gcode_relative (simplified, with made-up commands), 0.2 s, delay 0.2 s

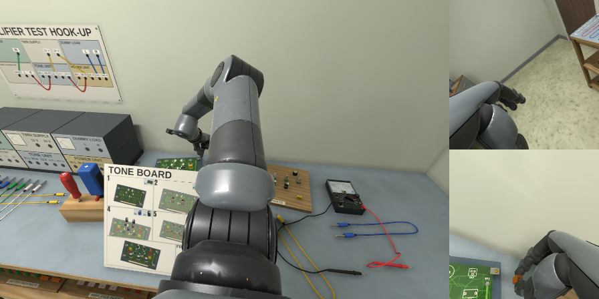R 248 -791 74, -2 -2 -100, -35 -94 3, 0, tips 16 36 123, 24 56 125, 6 44 63, -14 43 57. L 556 242 384, 0 0 -100, -100 0 0, 96, tips 17 13 122, 29 -106 123, 6 -107 125, -18 -107 121. Base. Head -83 35. Camera 61 -87 608, 10 -81 -58, -99 -12 0

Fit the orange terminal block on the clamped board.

T1 G91 G1 X15.7 Y-2.7 Z-13.1 A0.3 B0.2 C1.1 S0.0
